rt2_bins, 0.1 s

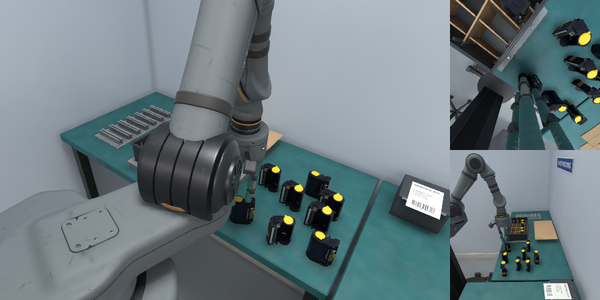R 467 26 89, 0 0 -100, 99 -13 -1, 33. Base. Camera -7 -240 613, 68 45 -58, 57 -82 4

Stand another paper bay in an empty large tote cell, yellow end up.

0 128 128 128 128 128 128 190 128 128 128
